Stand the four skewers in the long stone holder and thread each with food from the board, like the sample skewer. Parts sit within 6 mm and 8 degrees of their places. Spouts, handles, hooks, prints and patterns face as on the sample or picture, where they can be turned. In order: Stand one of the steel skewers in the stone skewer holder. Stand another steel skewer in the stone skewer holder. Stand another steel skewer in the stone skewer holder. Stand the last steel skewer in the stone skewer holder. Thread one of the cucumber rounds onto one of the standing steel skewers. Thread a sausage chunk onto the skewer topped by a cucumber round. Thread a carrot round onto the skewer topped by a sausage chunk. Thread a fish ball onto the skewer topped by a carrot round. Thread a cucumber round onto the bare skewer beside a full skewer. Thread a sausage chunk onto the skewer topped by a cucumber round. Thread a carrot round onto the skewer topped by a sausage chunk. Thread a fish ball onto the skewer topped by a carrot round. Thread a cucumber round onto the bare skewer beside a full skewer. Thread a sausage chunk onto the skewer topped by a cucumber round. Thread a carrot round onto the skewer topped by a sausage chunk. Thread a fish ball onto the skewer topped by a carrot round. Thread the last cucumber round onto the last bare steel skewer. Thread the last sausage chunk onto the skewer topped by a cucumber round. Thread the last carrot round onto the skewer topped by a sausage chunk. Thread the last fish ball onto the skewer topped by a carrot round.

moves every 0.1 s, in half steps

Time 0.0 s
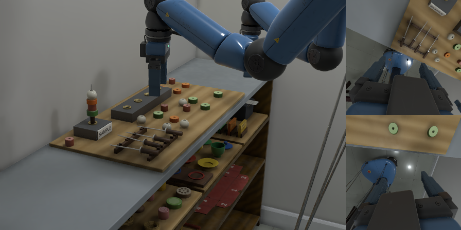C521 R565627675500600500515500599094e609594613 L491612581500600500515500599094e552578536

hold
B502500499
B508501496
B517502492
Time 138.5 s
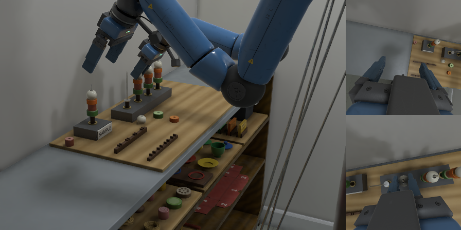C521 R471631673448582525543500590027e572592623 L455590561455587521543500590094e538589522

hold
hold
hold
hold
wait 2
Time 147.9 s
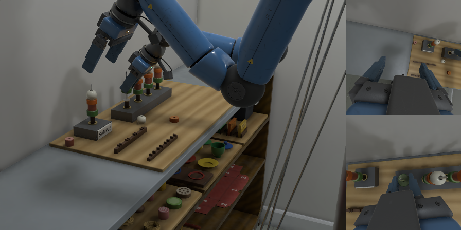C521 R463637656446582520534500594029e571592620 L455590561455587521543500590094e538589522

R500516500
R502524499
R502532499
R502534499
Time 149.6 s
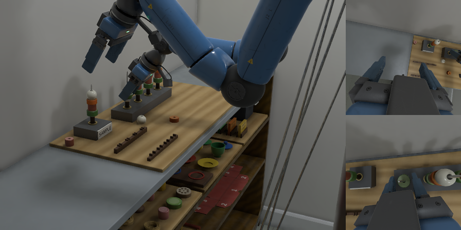C521 R463643656446582520534500594045e571592620 L455590561455587521543500590094e538589522

hold
hold
hold
hold
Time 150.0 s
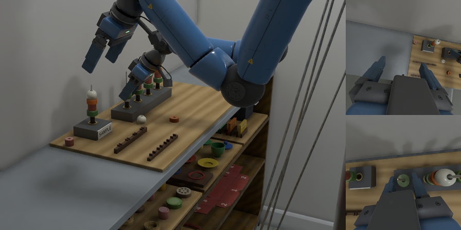C521 R463643656446582520534500594045e571592620 L455590561455587521543500590094e538589522

hold
hold
hold
hold
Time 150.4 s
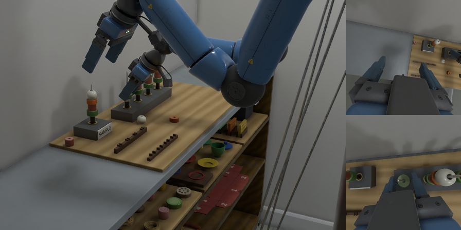C521 R463643656446582520534500594045e571592620 L455590561455587521543500590094e538589522

hold
hold
R511498496
R526496490
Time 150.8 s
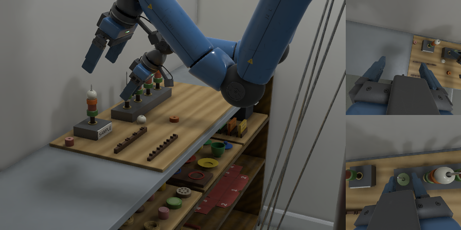C521 R465643655446582520534500594045e572592620 L455590561455587521543500590094e538589522

R544492475
R553490459498498501488
R533494436499492503500
R502498416501486504500
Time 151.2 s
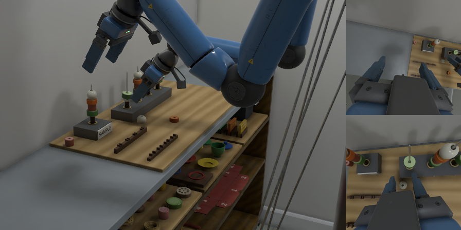C521 R473641644444581518531500595037e583594616 L455590561455587521543500590094e538589522

R475502407502482506500
R458504407500482506500
R450504408500482504500
R450504408500482504500
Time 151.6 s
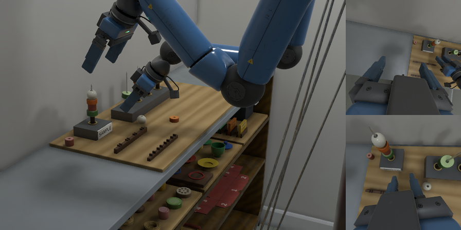C521 R464642623439579511517500598033e581594615 L455590561455587521543500591094e538589522

R451504410500482506500
R451506410500482506500
R442508415500482504500
R430512428500482504500
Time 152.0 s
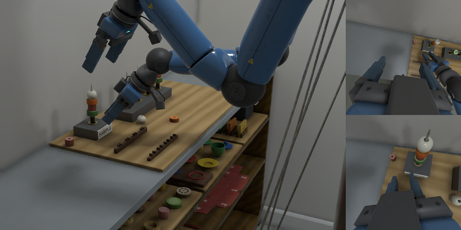C521 R451644603435576502504500600033e570592612 L455590561454587521543500591094e538589522

R417518450
R410522472500496500500
R414522488
R423522499
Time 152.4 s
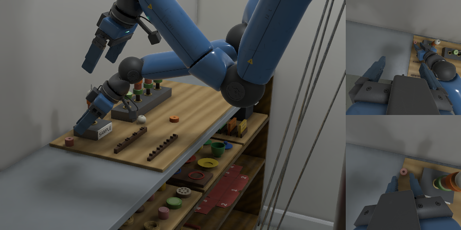C521 R432649597435576500500500600033e550585609 L455590561455587521543500591094e538589522

R446516504
R467508504
hold
R497498503
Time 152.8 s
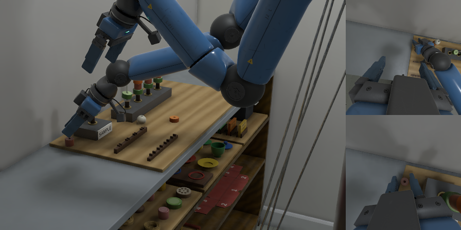C521 R426651598435576500500500600033e538578608 L455590561455587521543500590094e538589522

hold
hold
R500508500
R500516500
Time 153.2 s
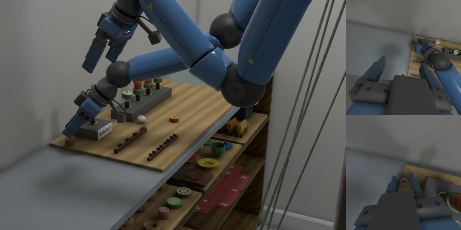C521 R426652598435576500500500600033e538578608 L455590561455587521543500590094e538589522

R500522500
R500526500500500500487
R500524500
R499518498
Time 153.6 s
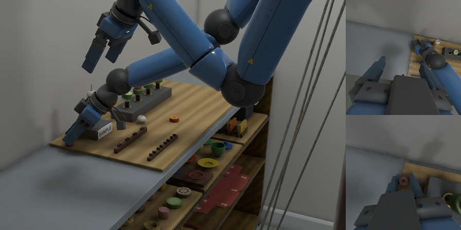C521 R426657598435576500500500600033e534575607 L455590561455587521543500590094e538589522

R499510498
hold
hold
hold
hold
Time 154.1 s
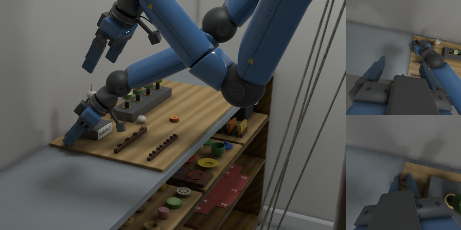C521 R426658598435576500500500600022e532573607 L455590561455587521543500590094e538589522

R509492501
R520484501
R536470499
R549456500
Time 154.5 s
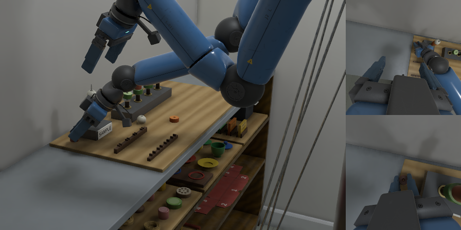C521 R431654598435576500500500600022e542580608 L455590561455587521543500590094e538589522

R560446507
R568440517
R567442535501506502500
R561446554501512502500
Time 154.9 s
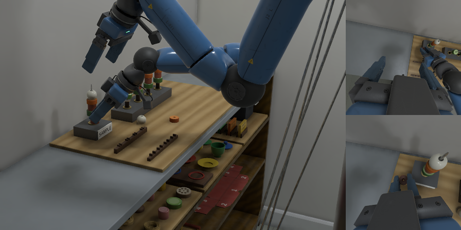C521 R446641603434575502503500600022e562590611 L455590561455587521543500590094e538589522

R552450570500514500500
R544452577500514500500
R539454581500516500500
R535454585500516500500
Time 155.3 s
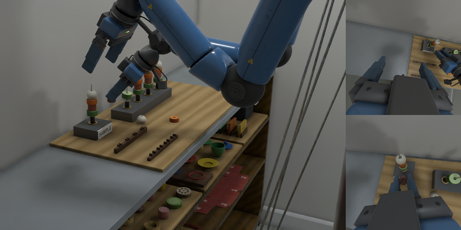C521 R456630620435576509514500599022e573593614 L455590561455587521543500590094e538589522

R530454589500514500500
R525454589500514500500
R520456591500516500500
R513456591500516500500
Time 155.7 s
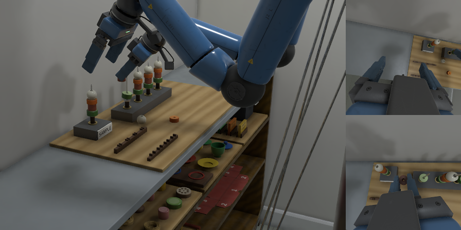C521 R461621638436576515524501597022e576593617 L455590561455587521543500590094e538589522

R509460586502514499500
R508470578502512499500
R506486555500510500500
R505504530500508500500
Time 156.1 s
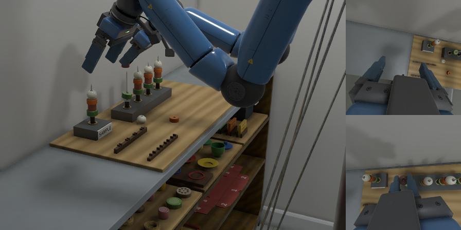C521 R463615655438576521533501594022e573592620 L455590561455587521543500590094e538589522

R502510512
hold
R500500500
hold
hold
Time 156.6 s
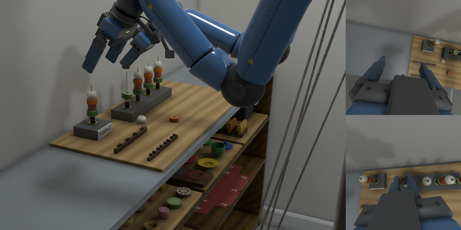C521 R463616656438576522534500594022e573592620 L455590561455587521543500590094e538589522

R500506500
R500514500500502500500
R499518498
R499520498
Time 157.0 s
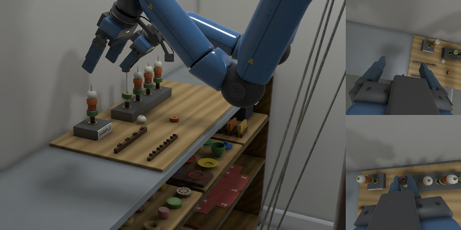C521 R463619656439576523535500594022e573592620 L455590561455587521543500590094e538589522

R500526500
R502538499
R502550499
R500560500
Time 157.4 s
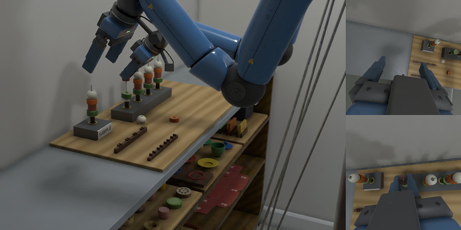C521 R463628656438575523535500594022e575593619 L455590561455587521543500590094e538589522

R500562500
R502560499
R502546499
R502532499
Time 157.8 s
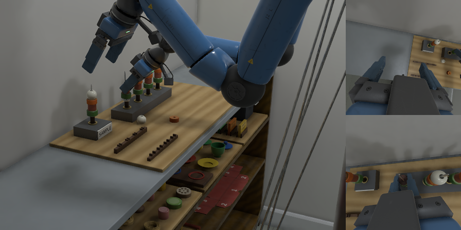C521 R463638656438575523535500594022e575593619 L455590561455587521543500590094e538589522

R502522499
hold
hold
hold
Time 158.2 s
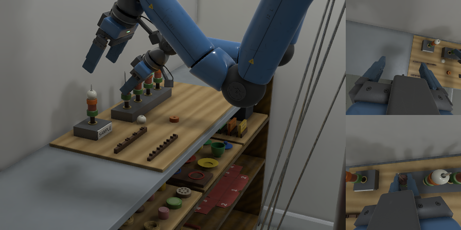C521 R463639656438575523535500594022e575593619 L455590561454587521543500590094e538589522

R501506502499500498516
R503502501
hold
hold
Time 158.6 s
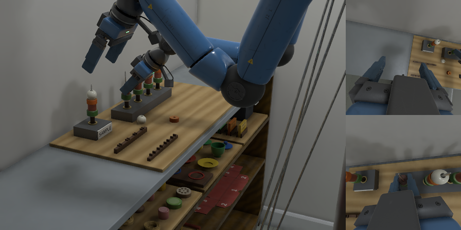C521 R463639656438575523535500594030e576593619 L455590561455587521543500590094e538589522

hold
hold
hold
R500498500
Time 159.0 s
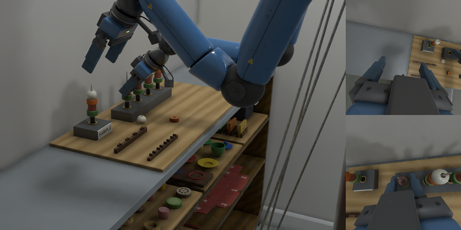C521 R463639656438575523535500594038e575593619 L455590561455587521543500590094e538589522

hold
hold
hold
hold
R509498496
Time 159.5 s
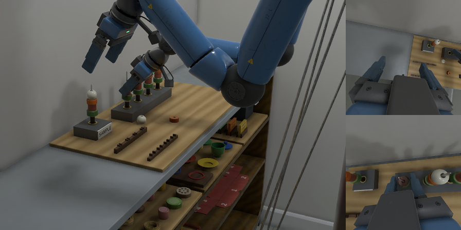C521 R463639656438575523535500594038e575593619 L455590561455587521543500590094e538589522

R521498492500500500503
R543502488499504498500
R561510485499510496500
R575520484499518496500
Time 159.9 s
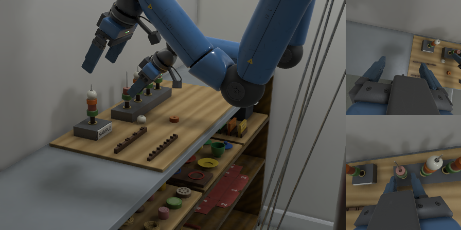C521 R470640654440576524537500593041e583594616 L455590561455587521543500590094e538589522

R584528485498524494500
R587534488495526493500
R586534489495526493500
R579532489497524493500
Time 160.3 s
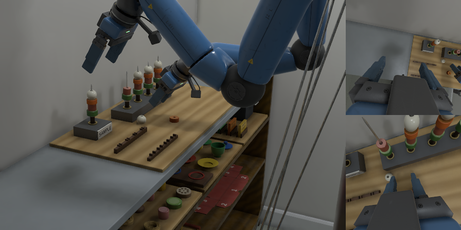C521 R491647651450580533555501583041e598594612 L455590561455587521543500590094e538589522

R567526490498520494500
R547518493497514497500
R528510496499508498500
R512504498
